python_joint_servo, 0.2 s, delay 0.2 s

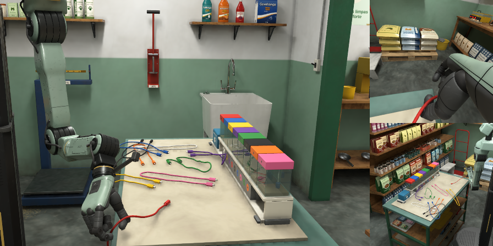R joints 72 4 102 -25 -69 74, 202 -553 59, 31 -32 -90, -71 -70 1, 24, tips 22 26 129, 22 85 130, 8 53 90, -14 48 80. Torso joints 746. Base. Camera 31 -1440 595, 37 90 -24, 93 -37 2
arm.servo_j([1.249, 0.066, 1.788, -0.430, -1.203, 1.286])
arm.gripper.move(0.024)
arm.move_thumb(0.022, 0.026, 0.129)
arm.move_index(0.022, 0.085, 0.130)
arm.move_middle(0.008, 0.053, 0.090)
arm.move_ring(-0.014, 0.048, 0.080)
torso.move(0.746)
base.move(0.000, 0.000, 0.000)

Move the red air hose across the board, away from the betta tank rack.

arm.servo_j([1.260, 0.060, 1.800, -0.422, -1.205, 1.273])
arm.gripper.move(0.016)
arm.move_thumb(0.022, 0.031, 0.129)
arm.move_index(0.023, 0.077, 0.130)
arm.move_ring(-0.014, 0.048, 0.079)
